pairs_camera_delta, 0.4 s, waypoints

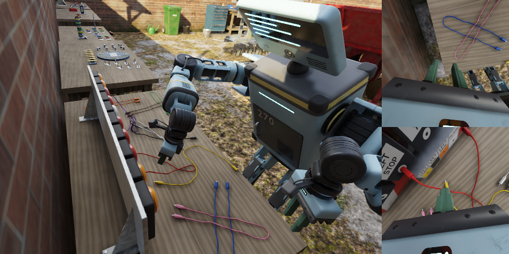R -112 128 770, -40 72 57, 14 -56 81, 0. L 255 232 511, -17 82 55, -5 -57 82, 32. Base. Camera 686, 9 -82 -57

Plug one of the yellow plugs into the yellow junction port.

R: position x=-18 y=+55 z=+33 rotation rx=+0.1 ry=-2.7 rz=+3.0 | L: position x=-1 y=+0 z=+0 | base forward=+0 left=+0 turn_left=+0.0
